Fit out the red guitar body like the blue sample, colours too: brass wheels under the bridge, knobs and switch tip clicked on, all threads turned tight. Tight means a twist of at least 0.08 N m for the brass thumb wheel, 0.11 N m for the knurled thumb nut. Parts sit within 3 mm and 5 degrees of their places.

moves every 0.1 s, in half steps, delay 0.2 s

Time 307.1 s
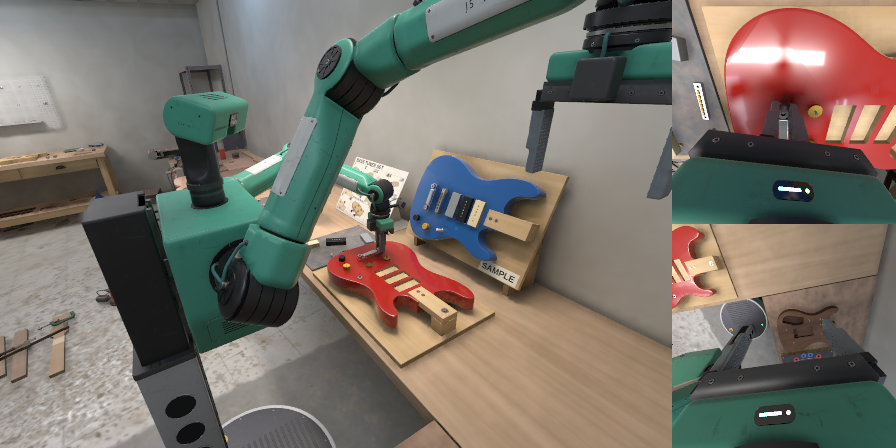C525 R570534334499600500549501413110e508504397 L535645501501600500526500404014e460570553

hold
L498498499
hold
L498498499500502500510
L498498499500502500508
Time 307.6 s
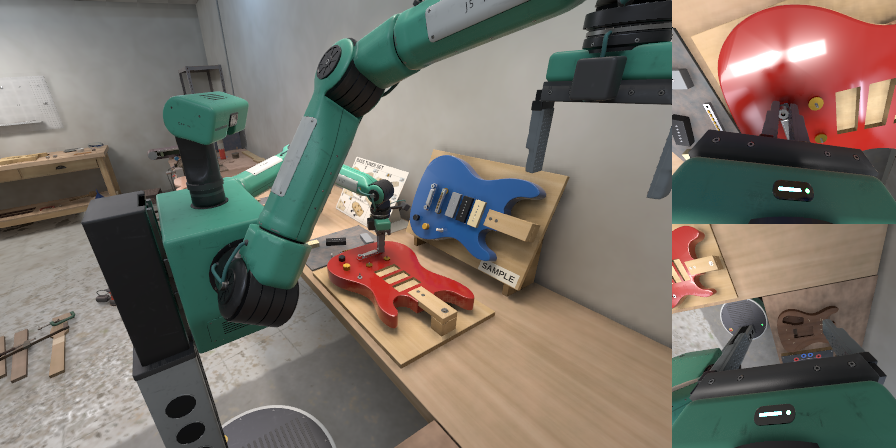C525 R570534334499600500549501413110e508504397 L535645500501600500505500400014e460571553

hold
hold
L497498500498494499500
L496498502498466499500
L497498503500436500500e504492495
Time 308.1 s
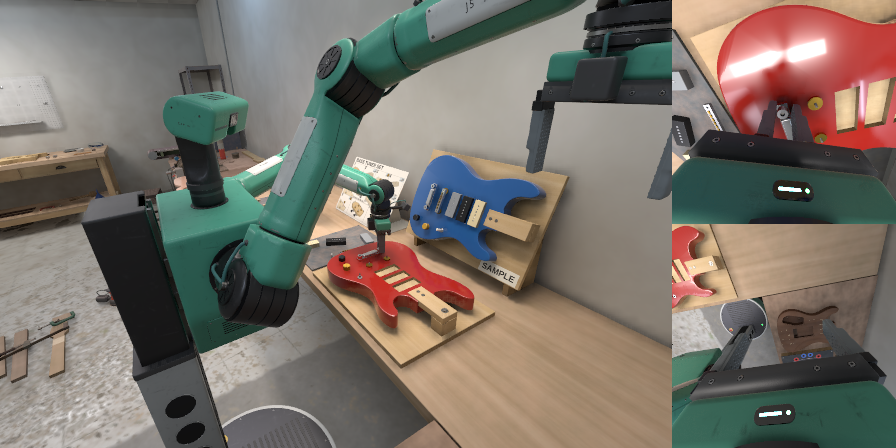C525 R570534334499600500549501413110e508504397 L536645500501600500505500400022e461571553

L497498503500422500500
L497498503500420500500
L496498502500420500500
L496498502500424500500e500488497
L496498502500452500500
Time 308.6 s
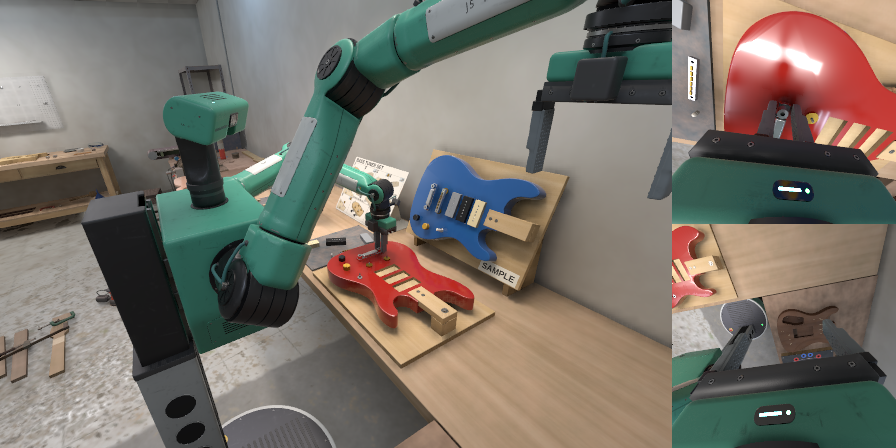C525 R570534334499600500549501413110e508504397 L535645501501600500562499421022e460570553

hold
hold
hold
L497500500500500500478
hold
L500498497
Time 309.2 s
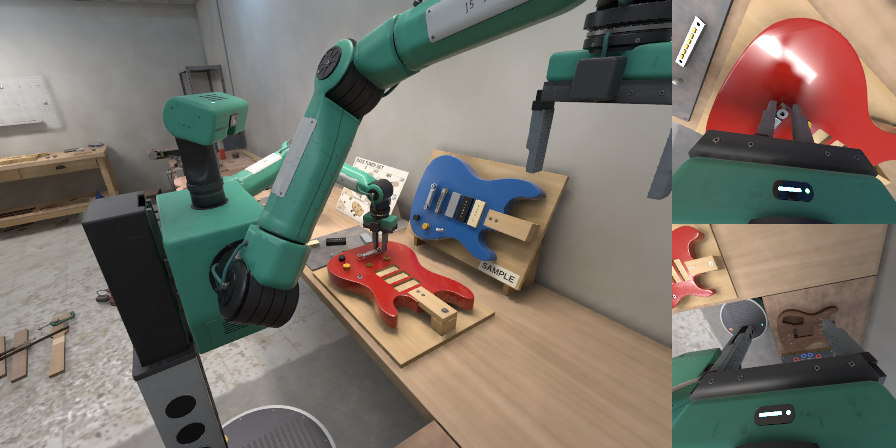C525 R570534334499600500549501413110e508504397 L535645501501600500582499442022e460568553

hold
L500498497498514499500
L500498497498538499500
L501498496501556498500
L501498496501562498500
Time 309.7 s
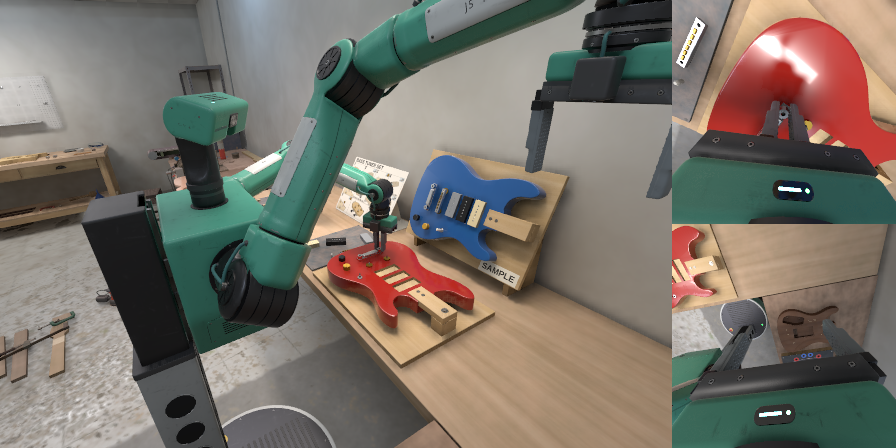C525 R570534334499600500549501413110e508504397 L535645501501600500580499440014e460568553

L501498496500550500500
L500498497500526500500
hold
hold
L500498497498526499500
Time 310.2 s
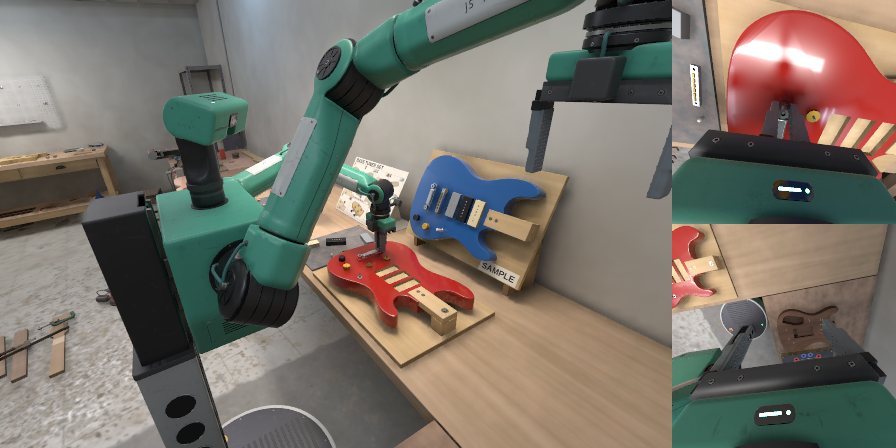C525 R570534334499600500549500413110e508504397 L535645501501600500548500412015e460570553

L500498497498550499500
L501498496500560500500e504504498
L498498496500556500500
L498498496500536500500
hold
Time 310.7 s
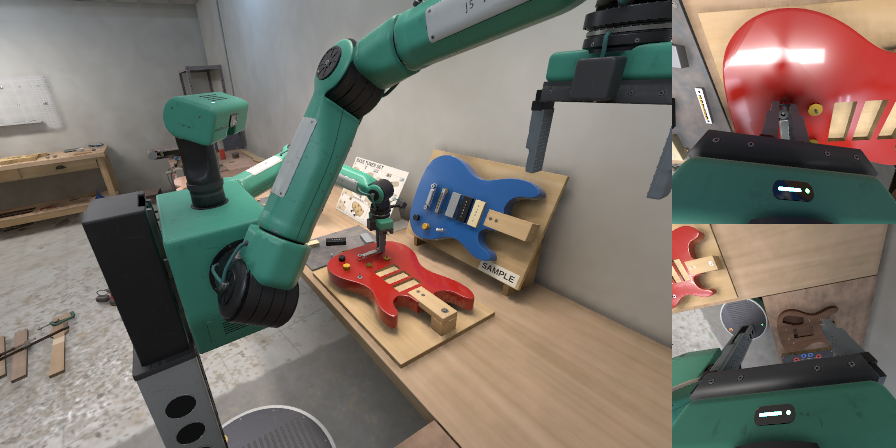C525 R570534334499600500549501413110e508504397 L536645501501600500521500402014e460571553

hold
hold
L498498499500502500510
L498498499500502500508
hold
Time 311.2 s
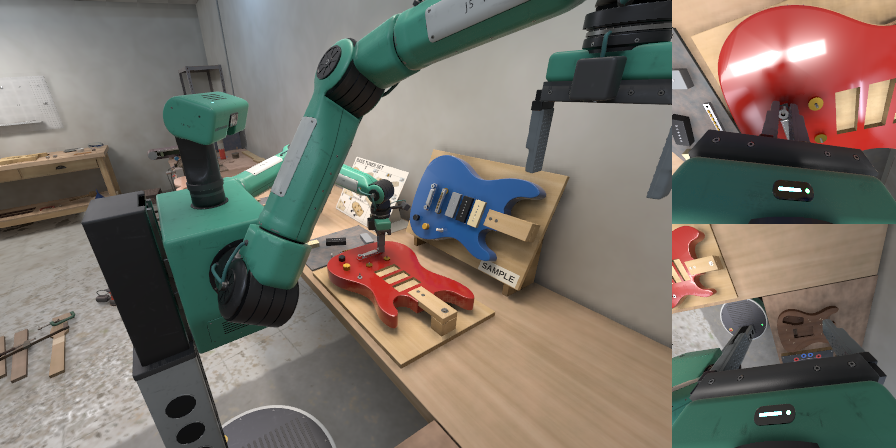C525 R570534334499600500549501413110e508504397 L536645500501600500505500400014e461571553

hold
hold
hold
L497486500
L496472502
L491468508
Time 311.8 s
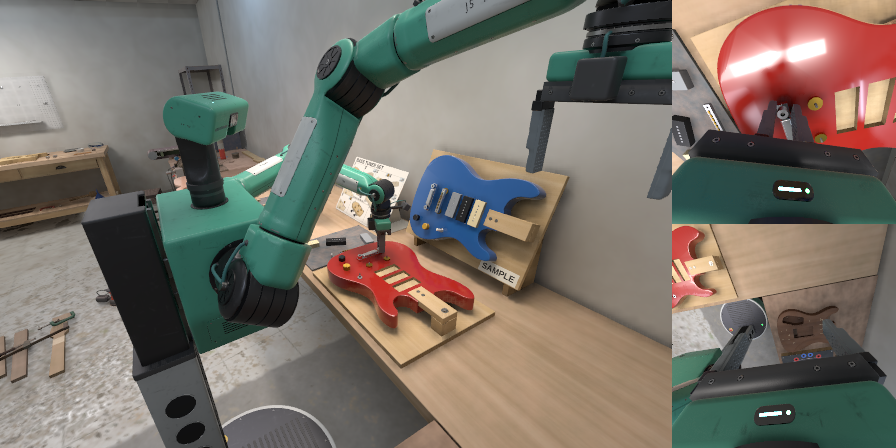C525 R570534334499600500549501413110e508504397 L536645500501600500505500400022e461571553

L482472519498498499500
L469480537498492499500
L457486555500488500500e449494530
L443494569500484500500e434494536
L435498579500482500500
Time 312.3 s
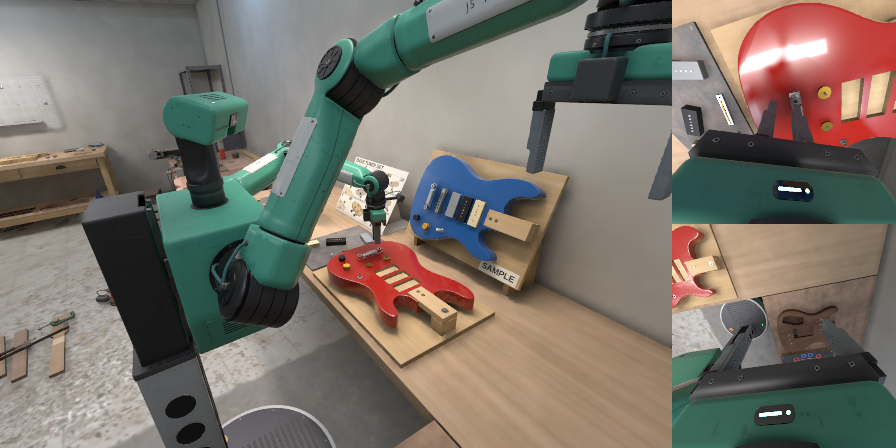C525 R570534334499600500549501413110e508504397 L531638506501600500508500400022e455568556

L434498583500482500500
L439500577500484500500
L448502563502486501500
L458508551502488501500e452502515
L468516539500490500500e463506511
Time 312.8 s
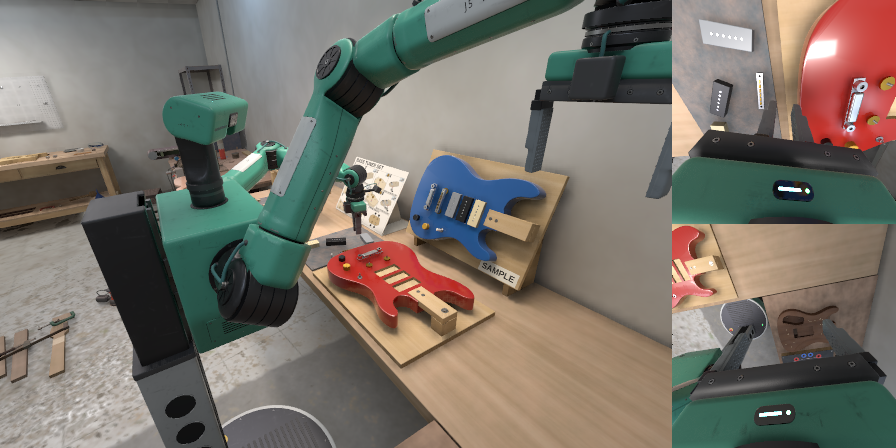C525 R570533334499600500549500413110e508504397 L515638527502600500524499403022e433569567

L476522529500492500500
L482534519500492500500
L490542510500492500500
L496548502502494501500
L498544499
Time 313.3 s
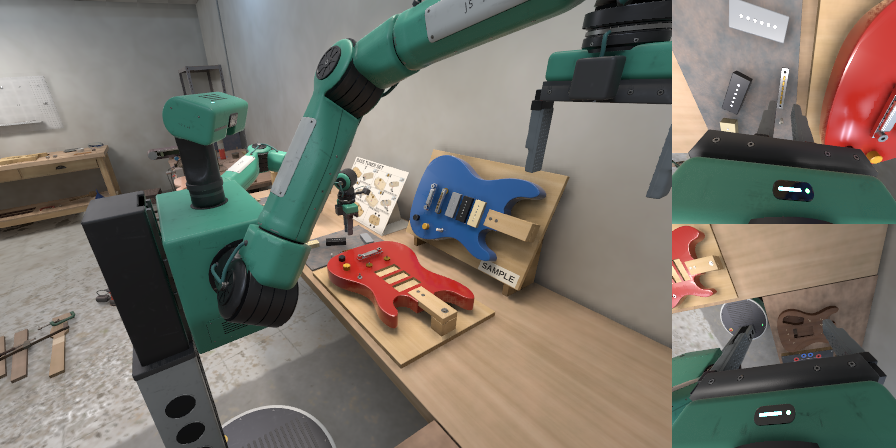C525 R570534334499600500549500413110e508504397 L508645536502600500532499405022e422572570

L498532499500498500500
L498518499
hold
hold
hold
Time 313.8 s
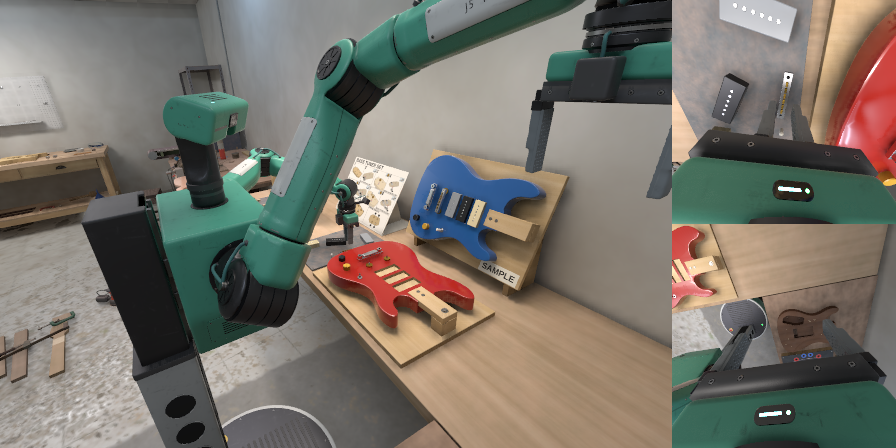C525 R570534334499600500549500413110e508504397 L508654536501600500535500406022e424576571

hold
hold
L500498497
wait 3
L498498499500500500503
hold
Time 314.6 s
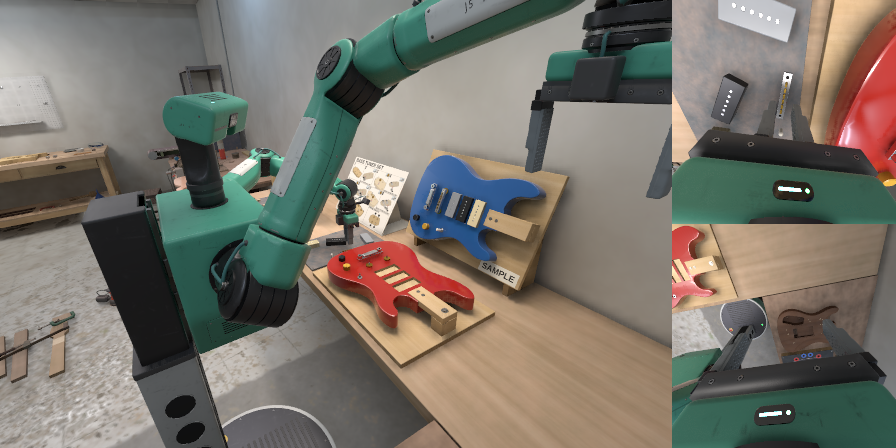C525 R570534334499600500549500413110e508504397 L508654536501600500535500406022e424576571

hold
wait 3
L498508499
L497520497
L497534497
L498542499e511514499
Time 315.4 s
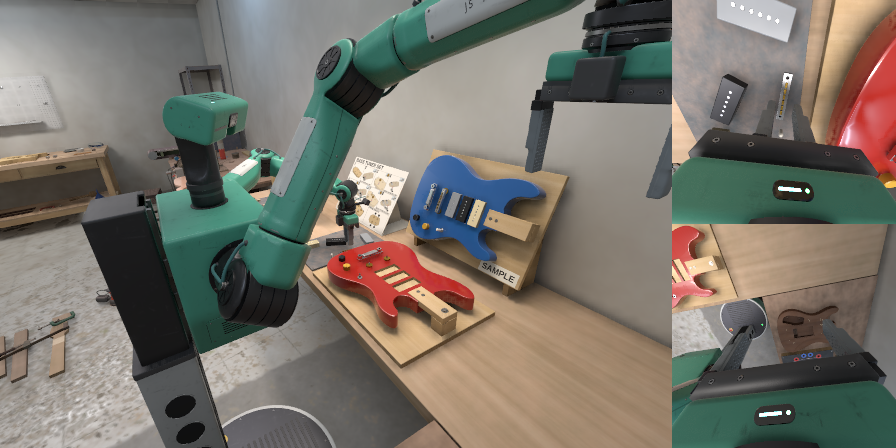C525 R570534334499600500549500413110e508504397 L508656536501600500535500406025e424577571

L498538499e515512497
L498526499
L498514499
hold
hold
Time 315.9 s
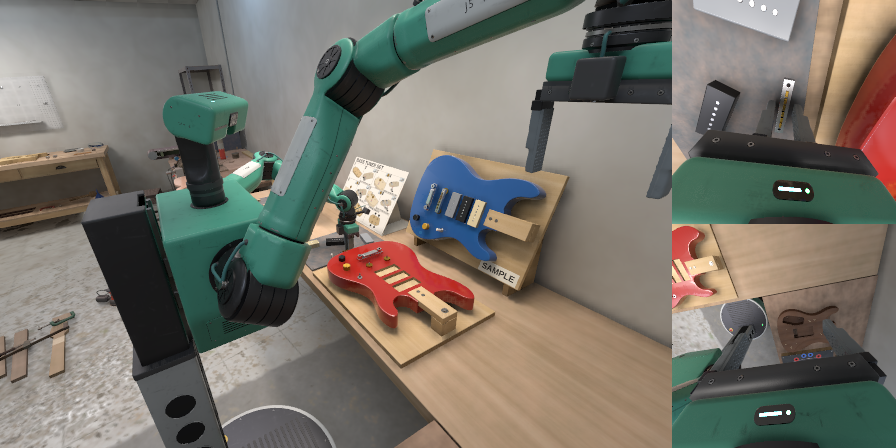C525 R570534334499600500549501413110e508504397 L508665536501600500535500406025e426580570

L498496499
hold
hold
L498498499501500498475
hold
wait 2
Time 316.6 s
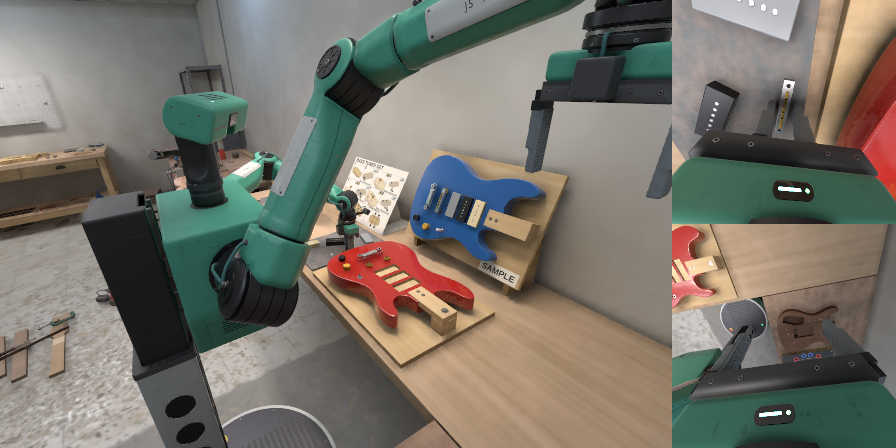C525 R570534334499600500549500413110e508504397 L508665536501600500535500406024e426580571

hold
hold
L498484499
L498464499
L498438499
L498420499500498500500
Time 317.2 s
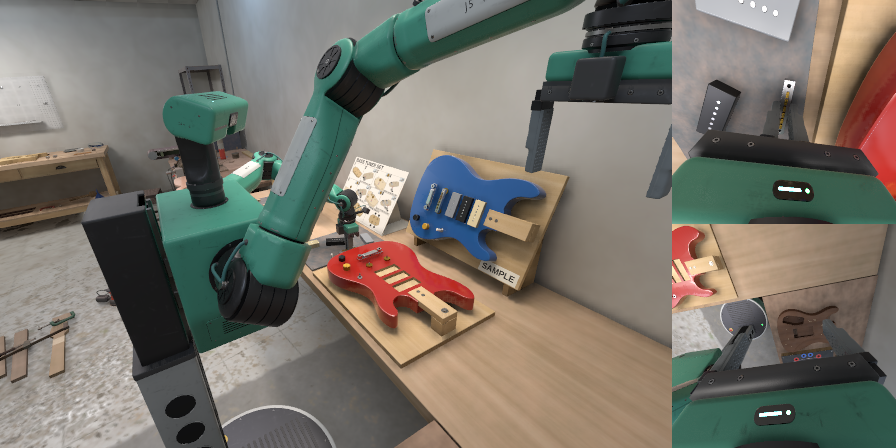C525 R570534334499600500549500413110e508504397 L508663536502600500535500406013e426580571

L501418496500496500500
L502428491499496502500e505468494
L507440482499496502500
L512452473502496501500
L515462463
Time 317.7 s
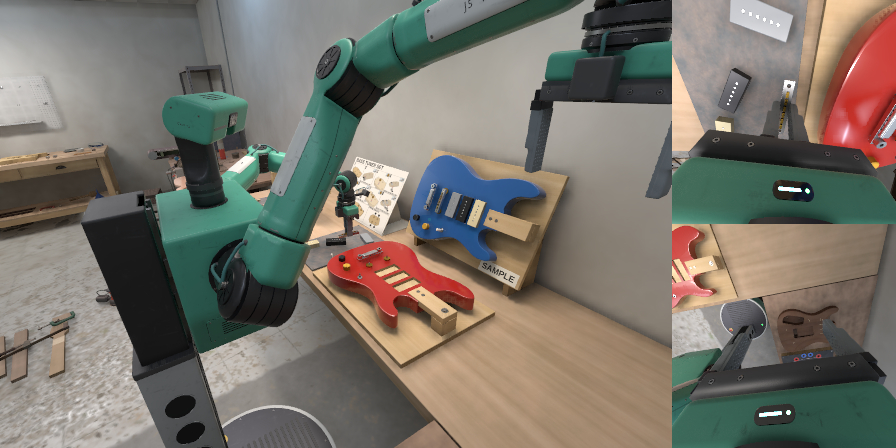C525 R570534334499600500549500413110e508504397 L509644535501600500537499407013e423572570

L520470451500496500500
L527480436498494499500
L532488423500494500500e564482475
L537490411500494500500
L541488404500494500500
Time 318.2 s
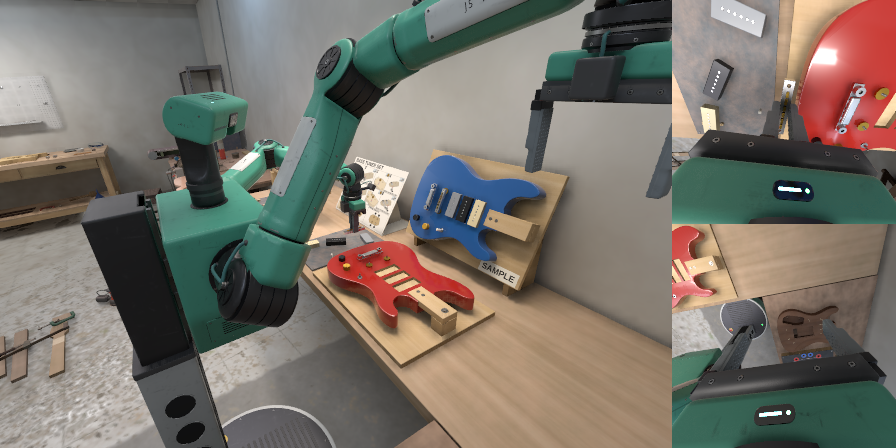C525 R570534334499600500549500413110e508504397 L514636522501600500541500409013e431568567

L543488401500494500500
L542488402498494499500e582486451
L538492407498494499500
L534494414500494497500
L527502436
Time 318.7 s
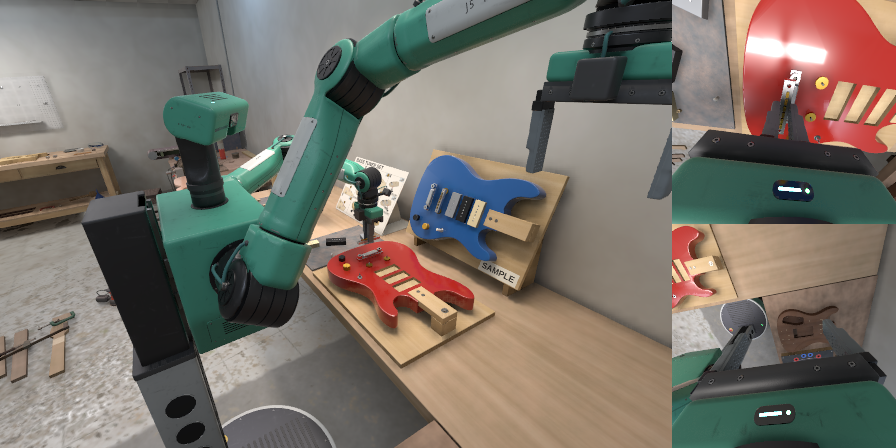C525 R570534334499600500549500413110e508504397 L526633496501600500546500411013e453563556

L516510462
L506512484
L498510496500500500500
L497506500
L497502500
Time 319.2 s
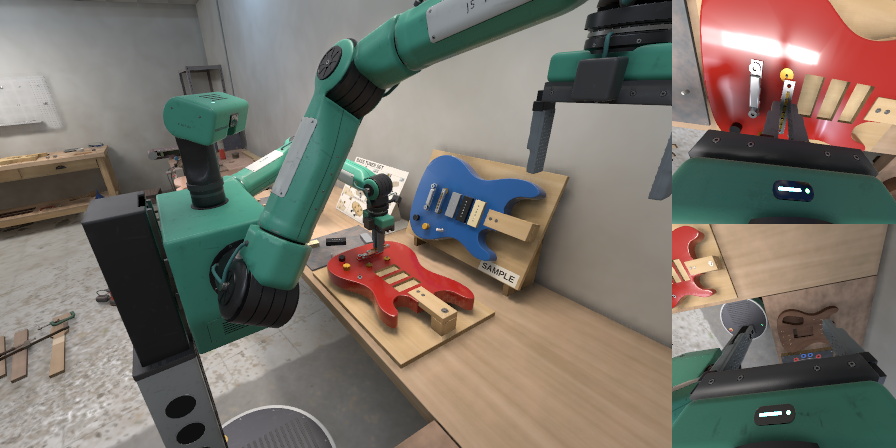C525 R570534334499600500549501413110e508504397 L531635484501600500548500412013e465563548

hold
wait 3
L496498502
hold
hold
hold
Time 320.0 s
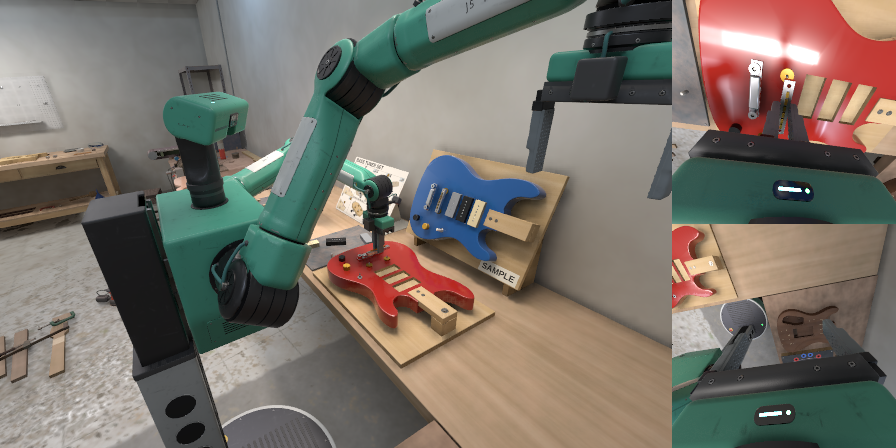C525 R570534334499600500549501413110e508504397 L531636484501600500548500412013e465564548

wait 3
L497510500
L497522500
L499530502
L499530502
L499522502
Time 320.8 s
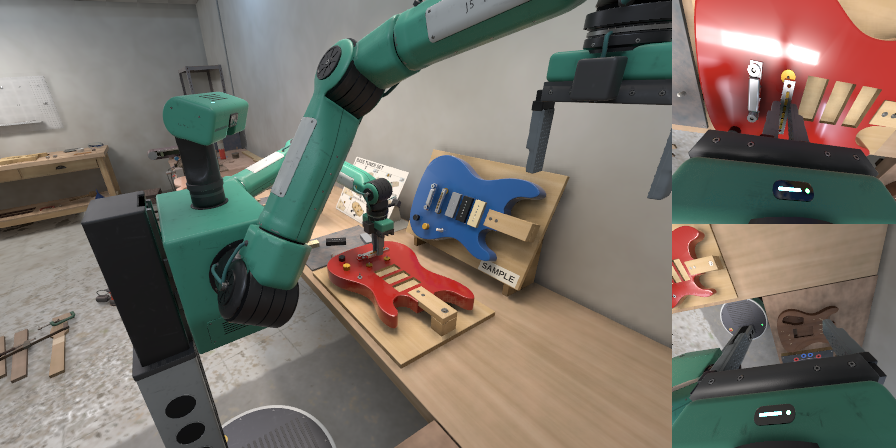C525 R570534334499600500549501413110e508504397 L531640484501600500548500412013e465565548

L498514499
L498508499e507502495
L497506500e501498498
hold
hold
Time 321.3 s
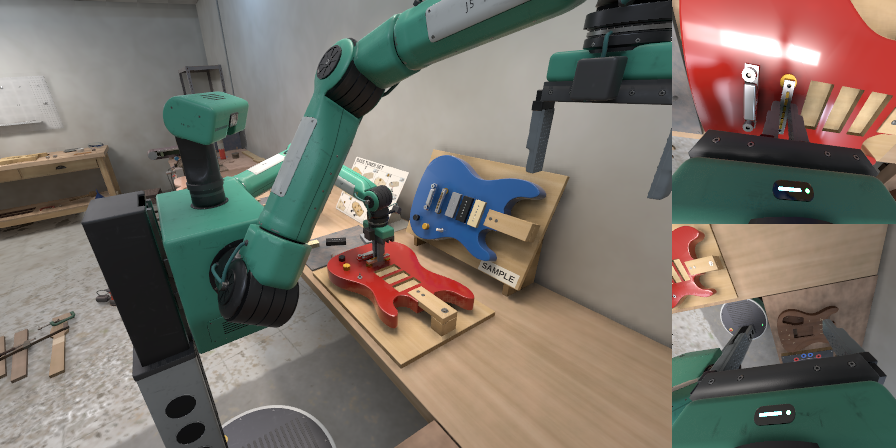C525 R570534334499600500549501413110e508504397 L531645484501600500548500412013e466568548

hold
hold
L498504499
L498508499
L497506500
hold
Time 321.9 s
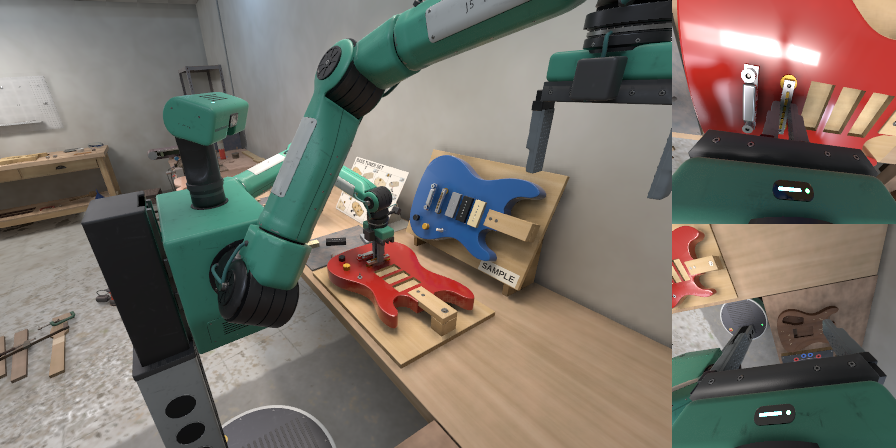C525 R570534334499600500549501413110e508504397 L531646484501600500548500412013e466568548

hold
L497502500500500500510
hold
hold
hold
hold
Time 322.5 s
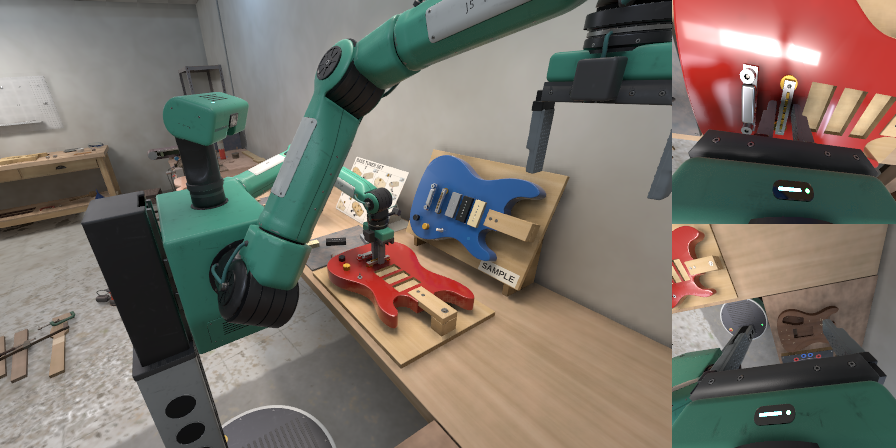C525 R570534334499600500549501413110e508504397 L531647484501600500548500412023e466569548

hold
L497484500
L496470502
L492464506500498500500
L483466514500496500500
L467472530500492500500
L453482547500490500500
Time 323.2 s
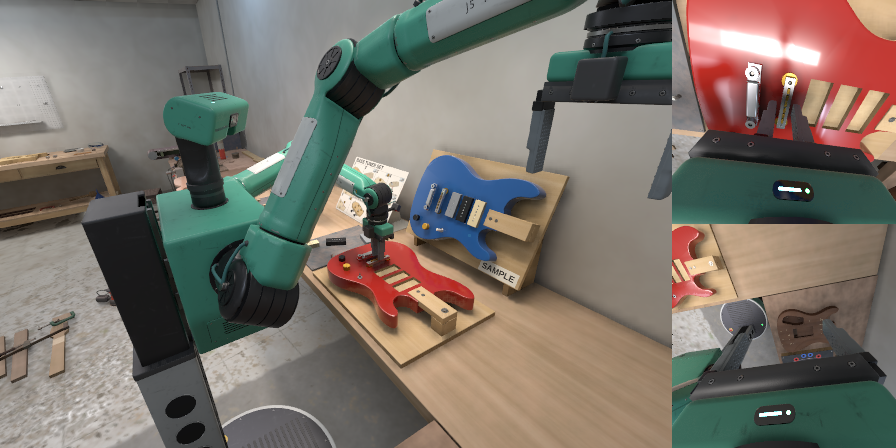C525 R570534334499600500549501413110e508504397 L531642485501600500549500413023e465566548

L438492563500486500500
L427496572500482500500e418498549
L424498577500480500500e408498549
L422498576499480502500e403504545
L422500576499480502500e400508539
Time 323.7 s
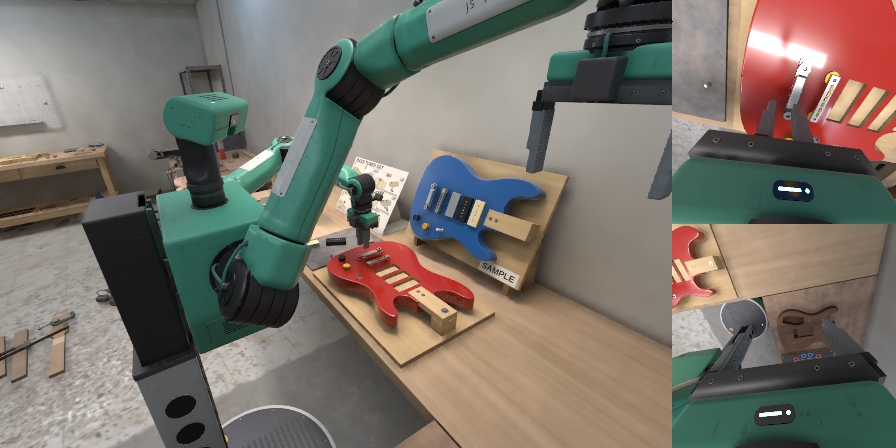C525 R570534334499600500549501413110e508504397 L518638499501600500558500419023e449564559

L426498574502480501500
L432502566502482501500
L444506555500486500500
L456514544500488500500
L465522533502490501500
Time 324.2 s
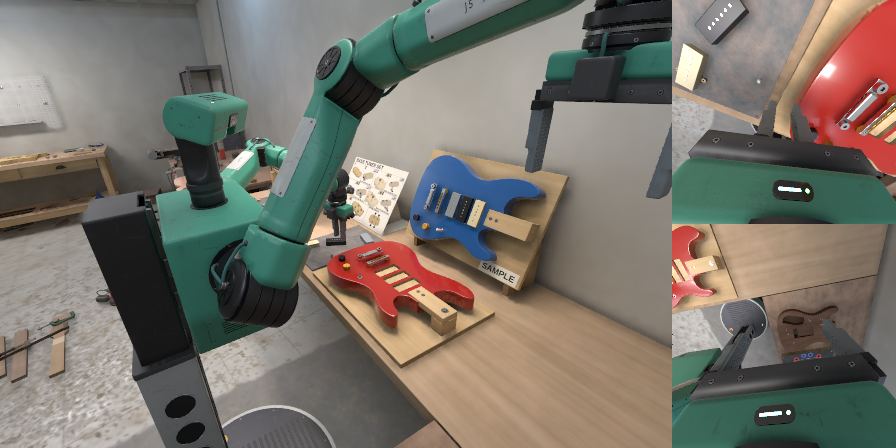C525 R570533334499600500549501413110e508504397 L498638519501600500572499431023e421566570

L478536521502490501500
L488546511500490500500e499516502
L495548503500494500500
L497544500
L497532497500498500500
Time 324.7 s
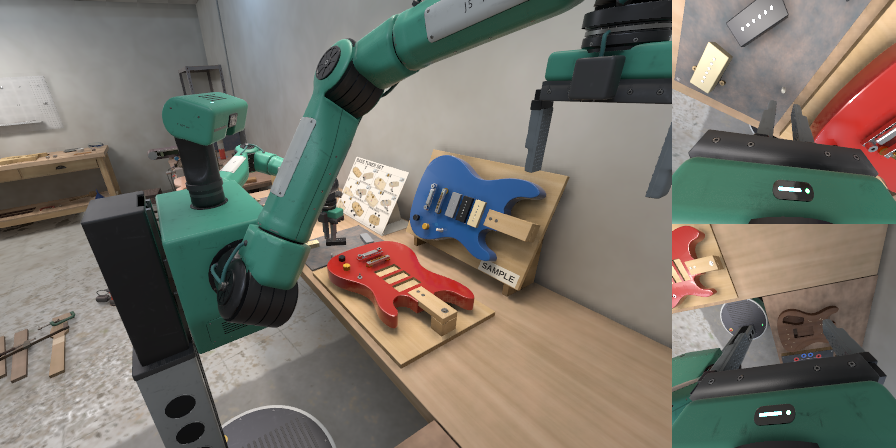C525 R570533334499600500549500413110e508504397 L490646527501600500579499438023e410572572

L498518499
L500506497
hold
hold
L498498499
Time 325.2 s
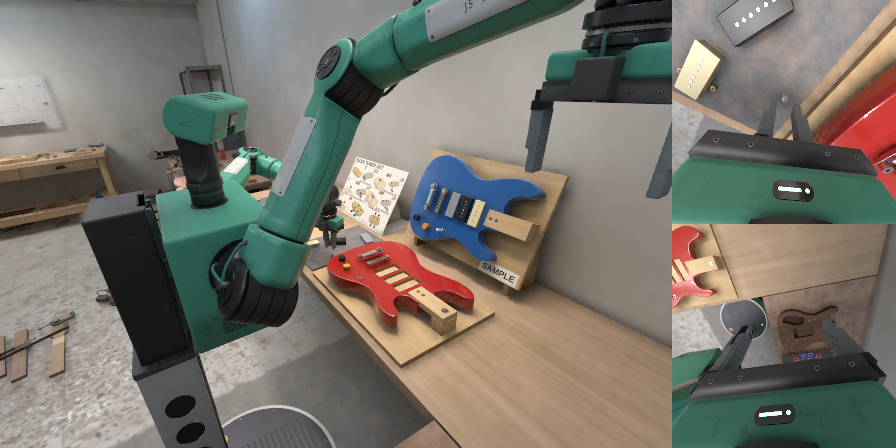C525 R570534334499600500549500413110e508504397 L490654528501600500580499440023e412575572

hold
hold
L500498497
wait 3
L498498499500500500497
L498498499500500500497
hold
hold
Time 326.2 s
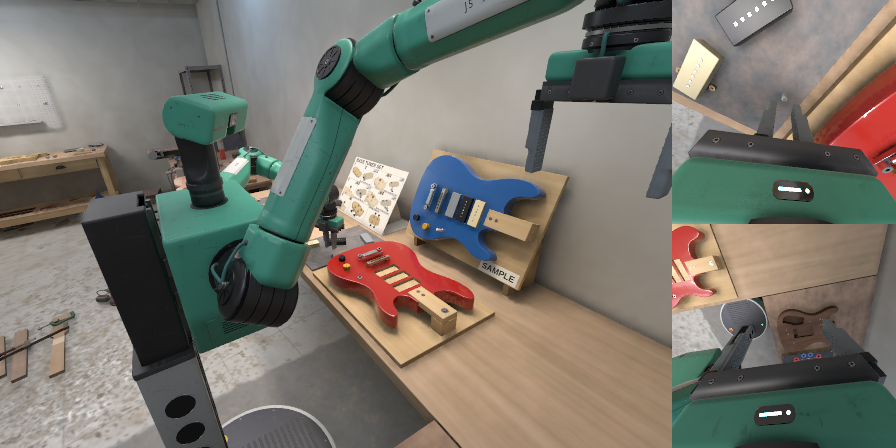C525 R570534334499600500549500413110e508504397 L490654527501600500580499440022e412575572

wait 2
L500508497
L500520497
L500534497
L498542499
L498536499
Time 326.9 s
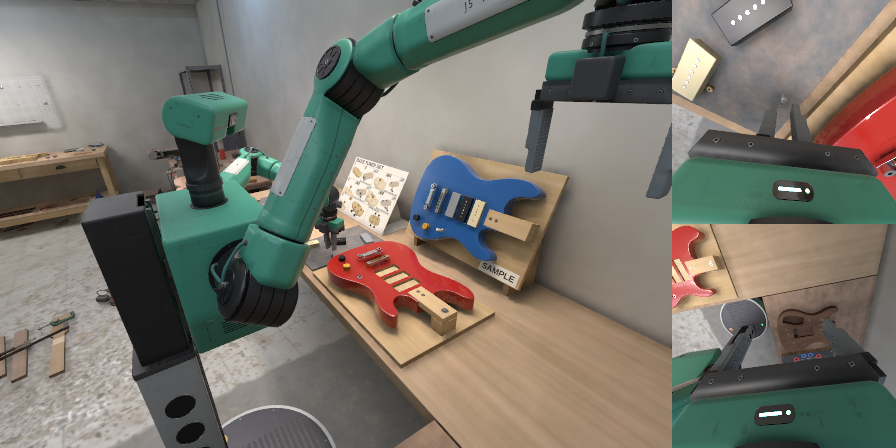C525 R570534334499600500549500413110e508504397 L490656527501600500580499440020e413575572

L498524499e515502497
L498512499e508498499
hold
hold
hold
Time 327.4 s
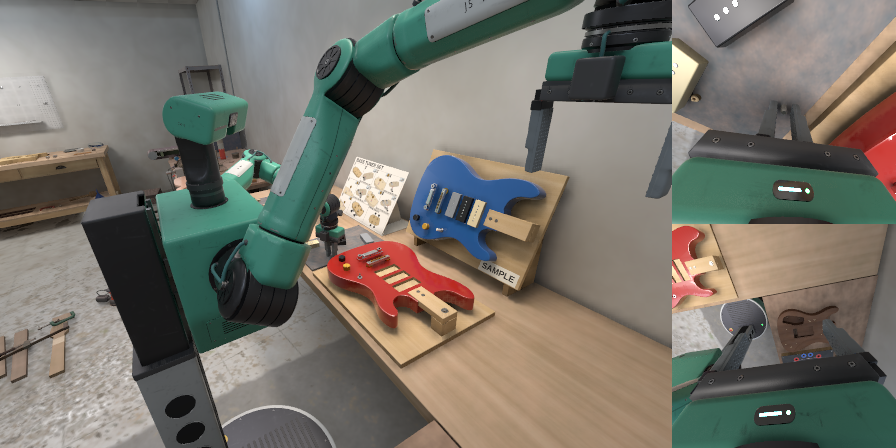C525 R570534334499600500549500413110e508504397 L490665527501600500580499440020e415578572

L500498497500500500480
hold
hold
hold
hold
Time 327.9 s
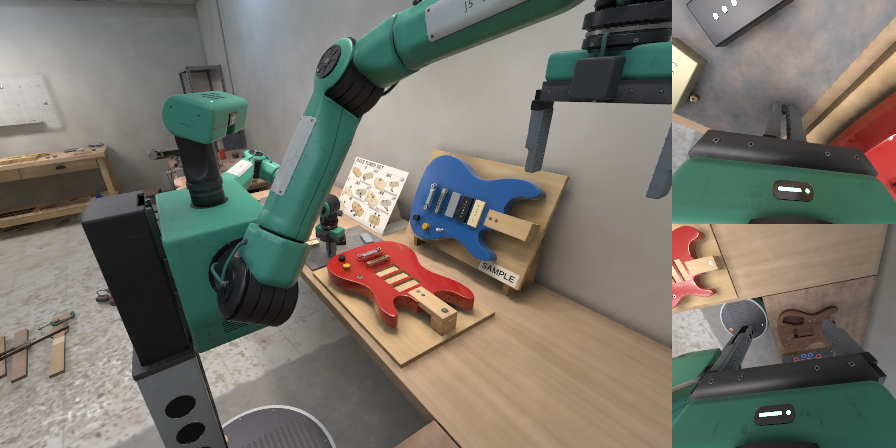C525 R570534334499600500549500413110e508504397 L490665527501600500580499440008e415578572

hold
L500484500
L500466500
L498440499
L498422496
L499420494
L502428491502500501500e502468494
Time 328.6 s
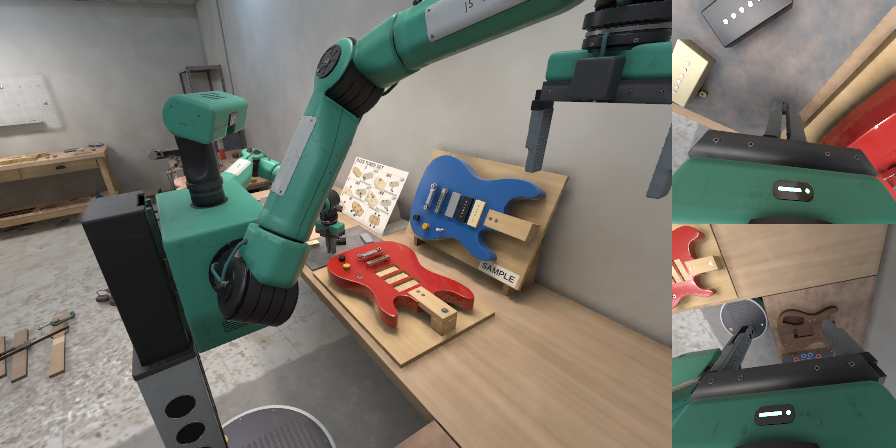C525 R570534334499600500549500413110e508504397 L490658527501600500580499440008e413576572

L506440484
L510450472
L515462460
L516472449
L521484434
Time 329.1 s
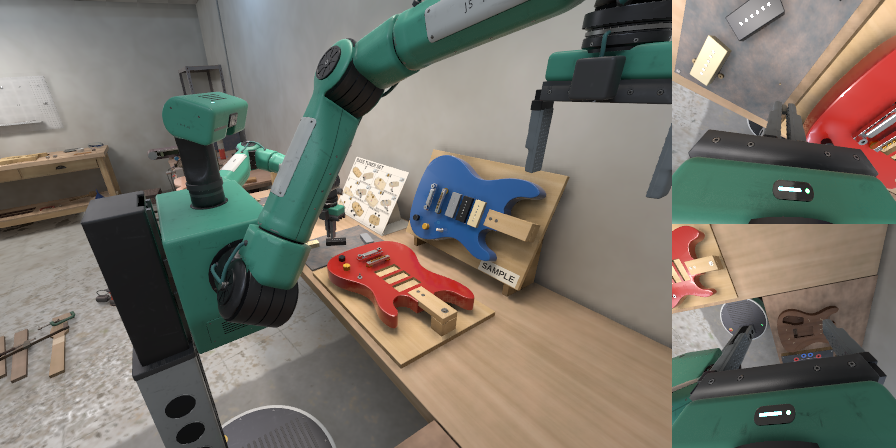C525 R570534334499600500549500413110e508504397 L492640524500600500580500440008e413568571

L528490422e579478477
L533492410e589474470
L536490403e595478464
L536492400e597486458
L535492402e594486453
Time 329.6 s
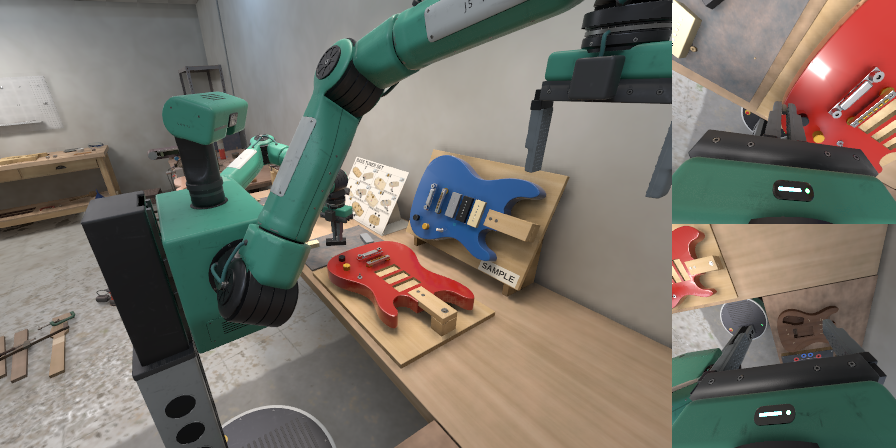C525 R570534334499600500549500413110e508504397 L499636505500600501580500440008e431562566

L535490402e591484446
L533490403e587486442
L532494407
L530498416
L521504440
